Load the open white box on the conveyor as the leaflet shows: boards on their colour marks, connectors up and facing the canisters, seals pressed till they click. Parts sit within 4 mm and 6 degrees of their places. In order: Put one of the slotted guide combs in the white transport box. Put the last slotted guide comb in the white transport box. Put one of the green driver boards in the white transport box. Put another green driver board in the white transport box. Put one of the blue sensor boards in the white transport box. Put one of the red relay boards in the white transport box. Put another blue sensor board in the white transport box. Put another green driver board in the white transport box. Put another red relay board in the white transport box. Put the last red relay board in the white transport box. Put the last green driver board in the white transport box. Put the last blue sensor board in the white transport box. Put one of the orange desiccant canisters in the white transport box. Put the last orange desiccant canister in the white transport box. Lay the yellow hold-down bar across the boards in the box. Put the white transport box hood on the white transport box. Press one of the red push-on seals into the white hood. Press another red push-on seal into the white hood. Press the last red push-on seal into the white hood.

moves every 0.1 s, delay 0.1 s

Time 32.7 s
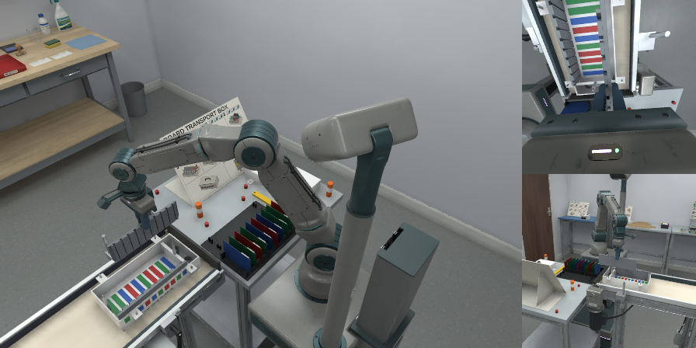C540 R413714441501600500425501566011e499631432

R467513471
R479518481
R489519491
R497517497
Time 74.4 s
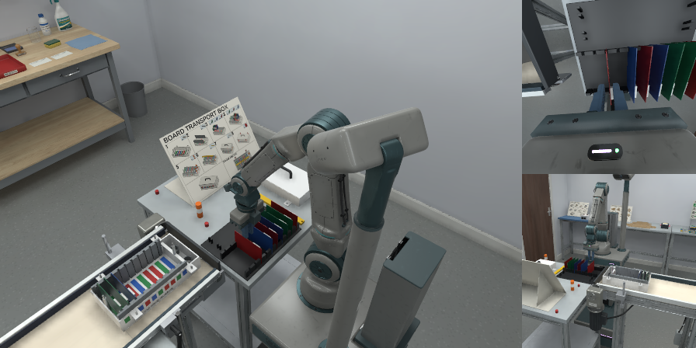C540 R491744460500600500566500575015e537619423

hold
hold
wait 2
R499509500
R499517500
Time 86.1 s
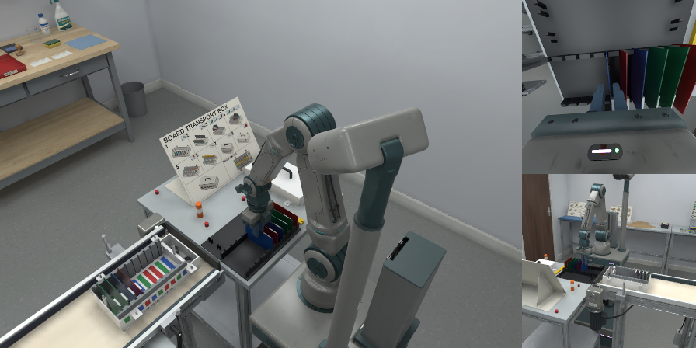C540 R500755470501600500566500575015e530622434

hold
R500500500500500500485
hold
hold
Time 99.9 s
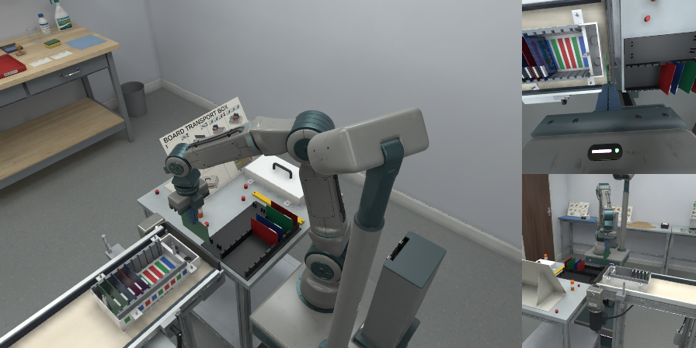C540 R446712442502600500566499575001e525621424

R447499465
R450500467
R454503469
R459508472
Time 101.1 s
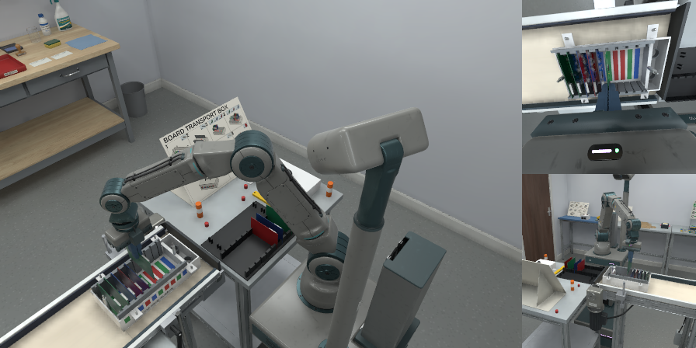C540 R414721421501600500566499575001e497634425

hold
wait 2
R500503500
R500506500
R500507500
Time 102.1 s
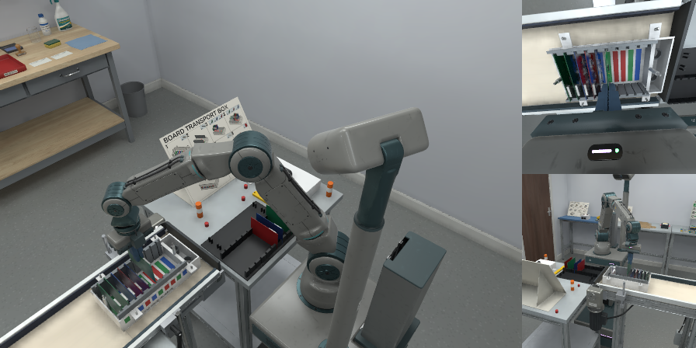C540 R414724421501600500566500575001e496634425

hold
R500500500
hold
R500501500
R500508500
R500515500
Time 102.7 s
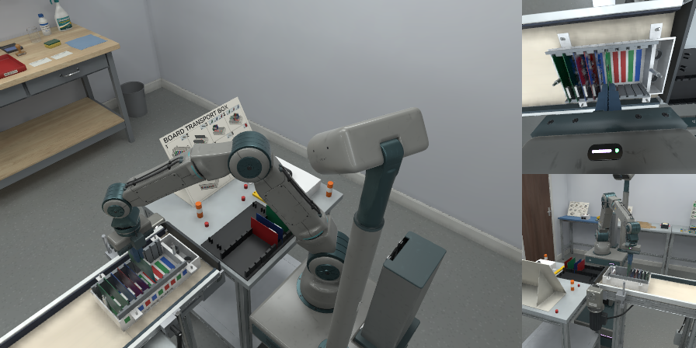C540 R414726421501600500566500575001e495635425

R500521500
R500523500
R500522500
R500520500
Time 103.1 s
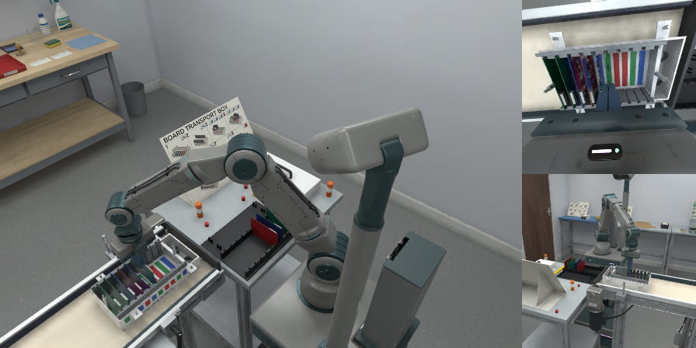C540 R414734421501600500566499575001e493637425

R500516500
R500512500
R500506500
R500502500500500500511
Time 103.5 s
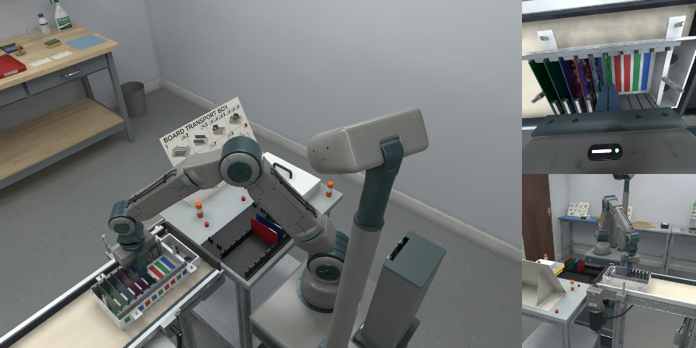C540 R414742421501600500566499575001e490639426

hold
hold
hold
hold
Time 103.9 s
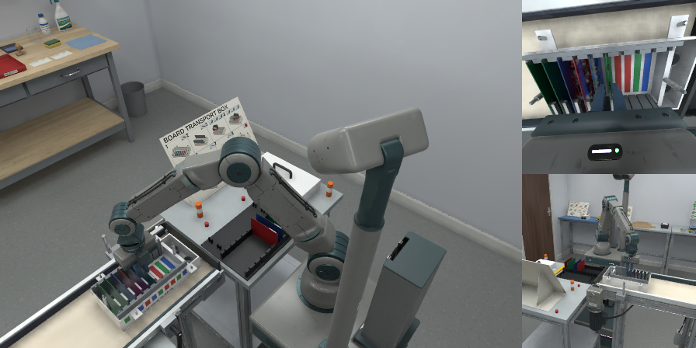C540 R414742421501600500566499575012e490639426

hold
R500490500
R501481500
R502479500
R503480502
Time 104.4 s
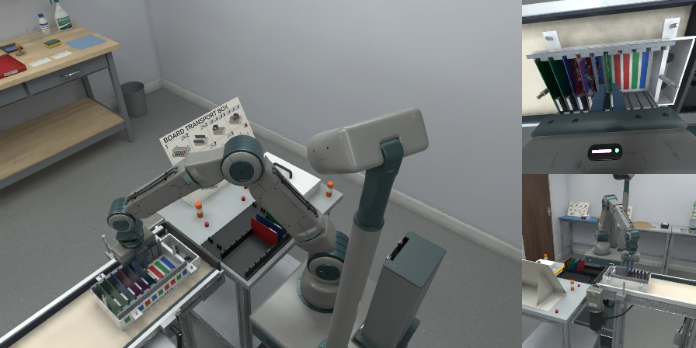C540 R414736421501600500566500575012e491638426

R512475508
R525470515
R540475523
R549487530
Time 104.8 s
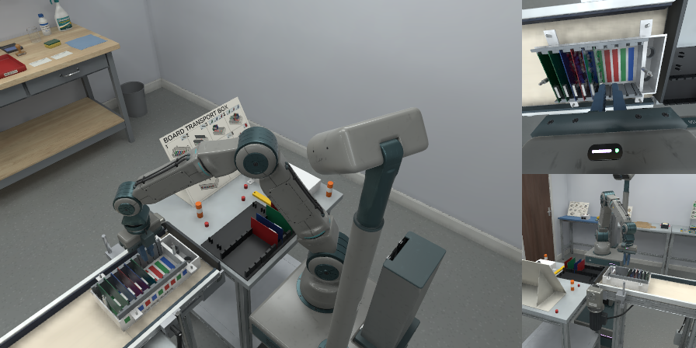C540 R422725426501600500566500575012e500632426

R553498533
R554504533500500500503
R554507533
R554509533
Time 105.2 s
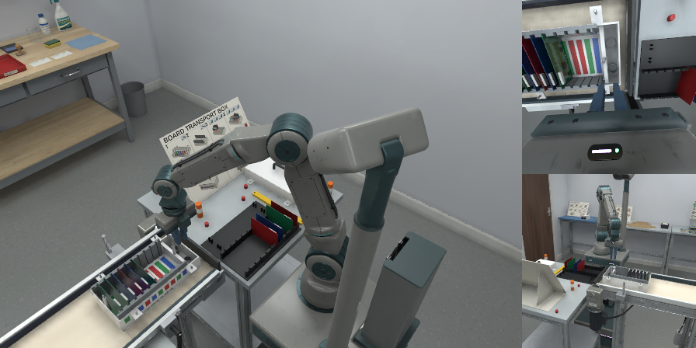C540 R445725440500600500566500575015e518623426

R554509533
R554509533
R553509533
R553509533
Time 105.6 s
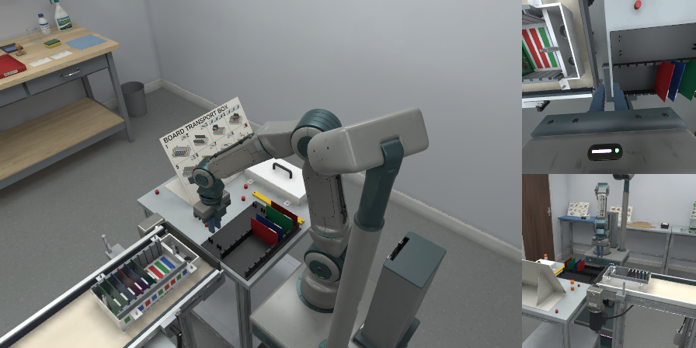C540 R469729454500600499566500575015e533619424

R552510532
R550511530501500500500
R546512528
R542514526
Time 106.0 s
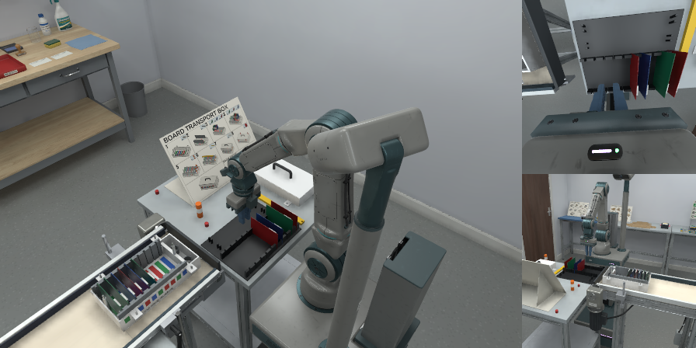C540 R491733467499600500566501575015e541618422

R533518522
R524520516
R513517508
R505513502
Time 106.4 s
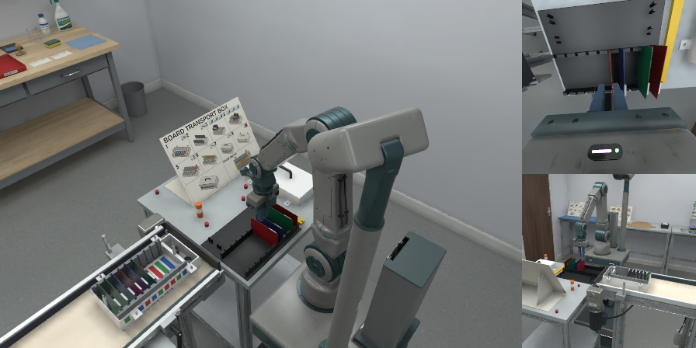C540 R504741475500600499566501575015e541618425

R501507500
hold
R500500500
hold
hold
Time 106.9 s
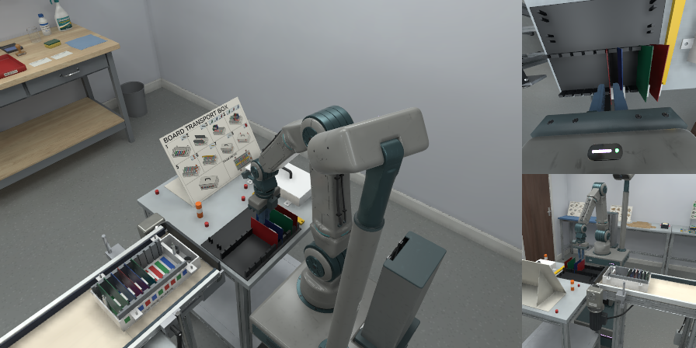C540 R505744475500600500566500575015e539619428

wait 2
R499509501
R499518501
R499520501
R500517500500500499500
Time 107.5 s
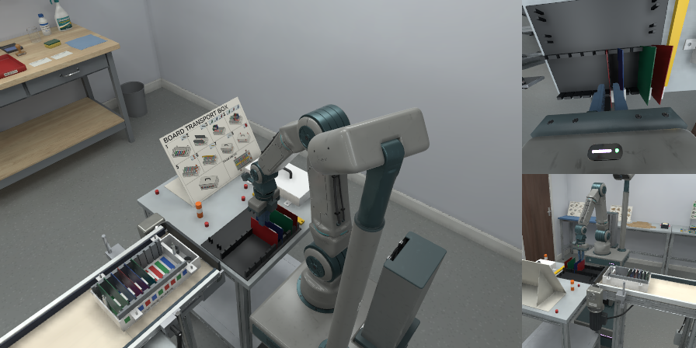C540 R505747475500600500566500575015e537620431

R500515499
R500513500
R500508500
hold
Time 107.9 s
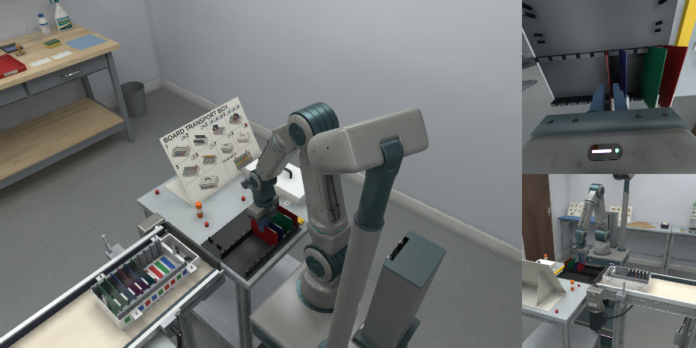C540 R505754475501600500566500575015e532622436

hold
R500500500500500500485
hold
hold
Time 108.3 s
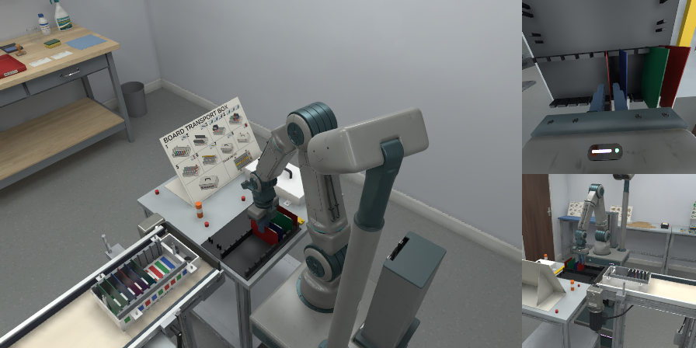C540 R505755475501600500566500575013e531622437

hold
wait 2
R500488500
R500478500
R500475500
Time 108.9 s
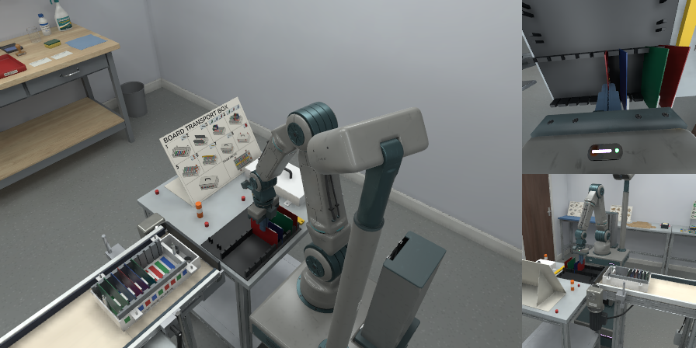C540 R504752475501600500566500575001e535620433

R500476500
R498474499
R495470497
R486461491
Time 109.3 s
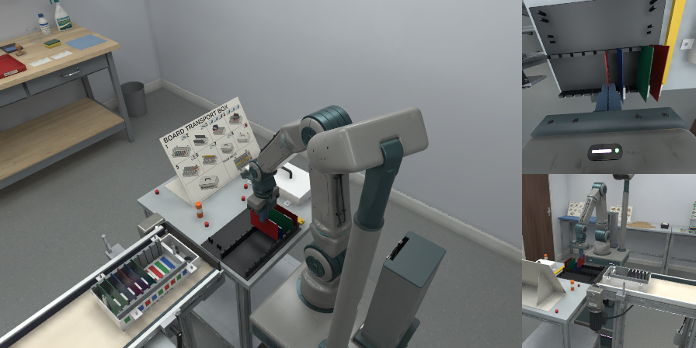C540 R504742475501600500566499575001e540619427

R475455485
R463458478
R455467473
R449477470
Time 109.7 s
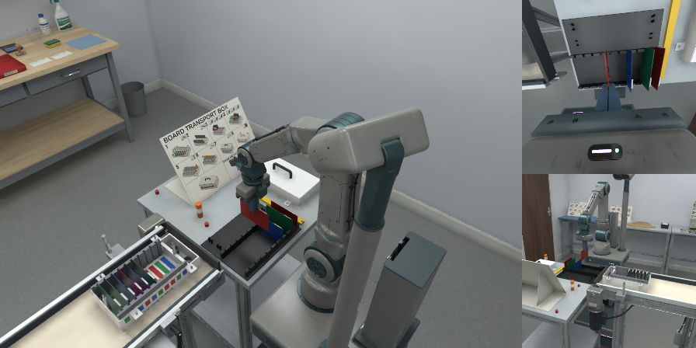C540 R494724469501600500566499575001e546618417

R447483469
R446487468
R445489468499500501500
R445490467
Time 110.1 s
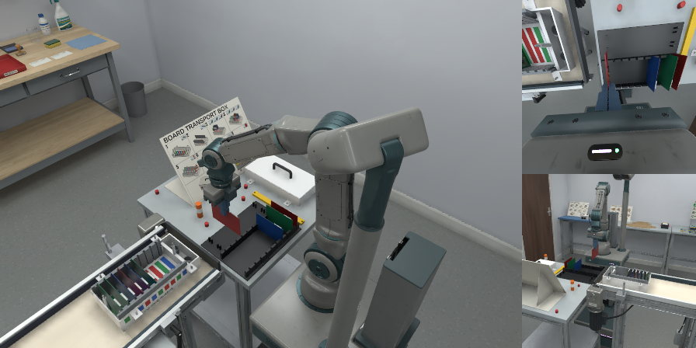C540 R468715454501600500566499575001e538618421

R445489468
R446490468
R446491469
R448493470
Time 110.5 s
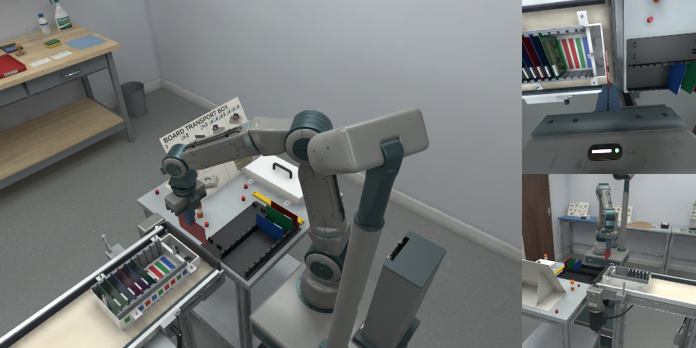C540 R447711442501600500566499575001e527621424

R451497471
R456505473
R462512477
R475517486
